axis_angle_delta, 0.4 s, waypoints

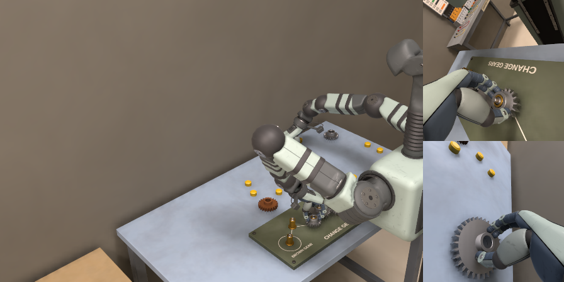R 662 -146 30, 0 0 -100, 37 93 0, 36, tips 13 15 104, 20 63 105, 6 64 105, -8 34 55. L 313 109 48, 0 0 -100, 43 90 0, 28, tips 14 -18 104, 20 -59 105, 6 -59 105, -8 -36 47. Base. Camera -586 1197 1209, 68 -52 -52, -63 -77 -6

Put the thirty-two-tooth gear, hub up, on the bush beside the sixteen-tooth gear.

right position: 0.0 0.0 -0.4; rotation: -0.18 0.43 0.89 0.6; gripper: 2.3; thumb: -0.1 0.6 0.0; index: 0.0 -0.8 0.0; middle: 0.0 -0.8 0.0; ring: 0.0 0.0 0.0
left position: 0.7 0.2 3.1; rotation: 0.19 -0.04 -0.98 0.8; gripper: 3.7; thumb: 0.0 0.5 0.0; index: 0.0 -0.5 0.0; middle: 0.0 -0.6 0.0; ring: 0.0 0.1 0.2
base: 0.1 0.0 0.0
